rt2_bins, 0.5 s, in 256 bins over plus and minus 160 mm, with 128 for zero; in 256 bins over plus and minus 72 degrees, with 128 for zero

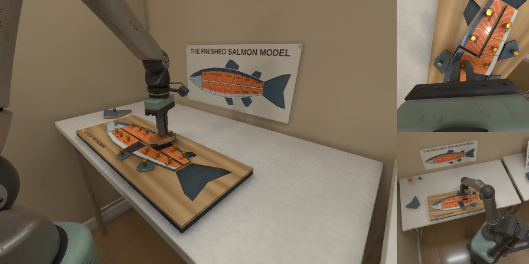R 449 -172 900, 0 0 -100, -96 26 0, 12. Base. Camera -146 -339 1172, 91 7 -42, 7 -100 -2

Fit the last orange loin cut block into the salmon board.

0 128 128 121 128 128 128 255 128 128 128
